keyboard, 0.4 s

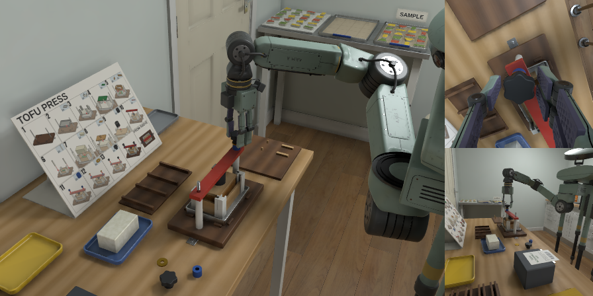R 49 625 1044, 0 100 0, 61 0 -79, 47. Base. Camera 802, 1 54 84, 100 -1 0

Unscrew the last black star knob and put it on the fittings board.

> x21
